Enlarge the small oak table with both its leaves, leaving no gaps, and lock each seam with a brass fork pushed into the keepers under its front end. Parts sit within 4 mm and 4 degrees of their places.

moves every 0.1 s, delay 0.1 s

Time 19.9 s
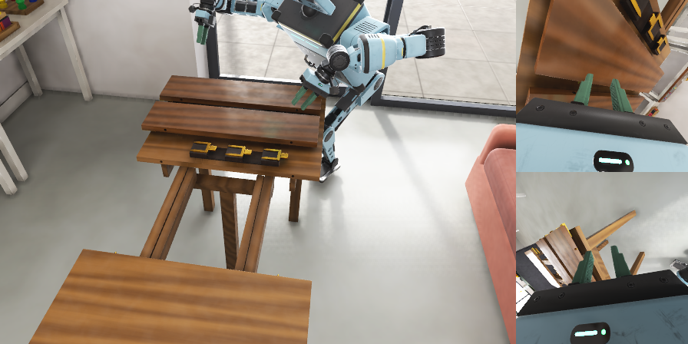C543 R435709685480582446528558577033e460703782 L537710561443582490419442486033e644656575

B520461553
B520462552
B519463551
B518464550
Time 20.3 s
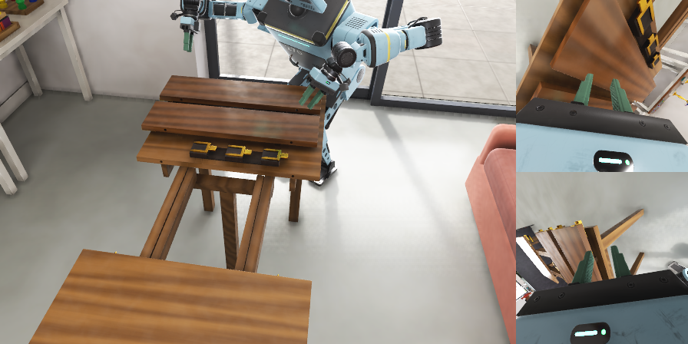C543 R422709667489582443515558580033e431703767 L544710562446582481423443473033e647656593

B518464549
B518464548
B517465547
B517467546
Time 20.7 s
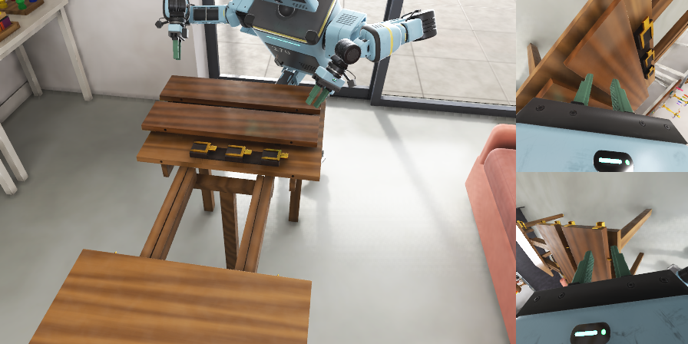C543 R414709649498582442503558582033e408703749 L550710563449582473428443461033e647656609

B516468544
B516469542
B515470540
B514472538
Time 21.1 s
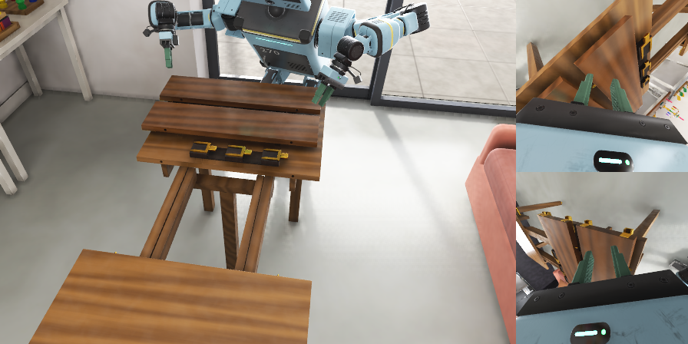C543 R409709631506582443491558581033e389703729 L555710565453582467434442452033e645656624

B513474535
B512475533
B511476532
B510479529
